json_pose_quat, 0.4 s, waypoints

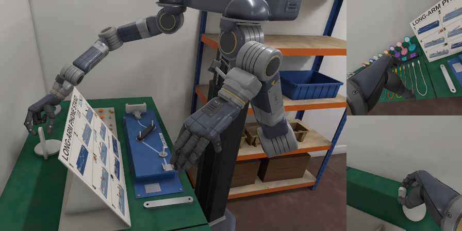R 634 -129 115, 14 51 -85, 97 -26 0, 29, tips 15 25 124, 24 68 125, 6 69 125, -10 40 66, -21 39 59. L 337 398 279, 0 0 -100, -100 0 0, 96, tips 15 12 123, 21 -106 124, 4 -106 125, -13 -107 122, -28 -104 102. Base. Camera 627 754 613, -46 -75 -47, -87 49 6
{"right": {"position": [0.634, -0.129, 0.115], "rotation": [0.167, -0.762, -0.586, -0.219], "gripper": 0.029, "thumb": [0.015, 0.025, 0.124], "index": [0.024, 0.068, 0.125], "middle": [0.006, 0.069, 0.125], "ring": [-0.010, 0.040, 0.066], "little": [-0.021, 0.039, 0.059]}, "left": {"position": [0.337, 0.398, 0.279], "rotation": [0.000, -0.708, 0.706, 0.002], "gripper": 0.096, "thumb": [0.015, 0.012, 0.123], "index": [0.021, -0.106, 0.124], "middle": [0.004, -0.106, 0.125], "ring": [-0.013, -0.107, 0.122], "little": [-0.028, -0.104, 0.102]}, "base": [0.000, 0.000, 0.000]}

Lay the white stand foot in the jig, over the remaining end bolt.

{"right": {"gripper": 0.018, "thumb": [0.015, 0.032, 0.125], "index": [0.024, 0.064, 0.125], "middle": [0.006, 0.065, 0.125], "ring": [-0.010, 0.040, 0.067]}}
